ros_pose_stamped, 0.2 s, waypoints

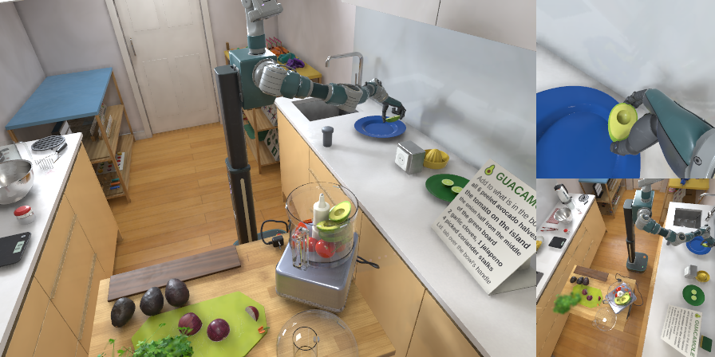R 754 -25 76, 9 -9 -99, 98 -18 11, 71, tips 15 4 125, 24 93 126, 6 87 125, -10 42 56, -22 42 51. Base. Camera -342 -1436 886, 22 80 -56, 95 -31 -7
pose: {position: {x: 0.7543, y: -0.0252, z: 0.0760}, orientation: {x: 0.769, y: 0.637, z: 0.008, w: 0.064}}
gripper: {position: 0.0711}
thumb: {thumb_x: 0.0150, thumb_y: 0.0040, thumb_z: 0.1252}
index: {index_x: 0.0242, index_y: 0.0932, index_z: 0.1255}
middle: {middle_x: 0.0059, middle_y: 0.0870, middle_z: 0.1255}
ring: {ring_x: -0.0100, ring_y: 0.0423, ring_z: 0.0559}
little: {little_x: -0.0220, little_y: 0.0418, little_z: 0.0507}
base: {forward: 0.0000, left: 0.0000, turn_left: 0.000}

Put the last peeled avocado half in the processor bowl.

pose: {position: {x: 0.7355, y: -0.0459, z: 0.1101}, orientation: {x: 0.788, y: 0.613, z: 0.011, w: 0.059}}
gripper: {position: 0.0565}
thumb: {thumb_x: 0.0158, thumb_y: 0.0172, thumb_z: 0.1258}
index: {index_x: 0.0232, index_y: 0.0832, index_z: 0.1264}
middle: {middle_x: 0.0061, middle_y: 0.0836, middle_z: 0.1252}
ring: {ring_x: -0.0101, ring_y: 0.0425, ring_z: 0.0557}
little: {little_x: -0.0217, little_y: 0.0418, little_z: 0.0505}
base: {forward: 0.0001, left: 0.0001, turn_left: 0.000}
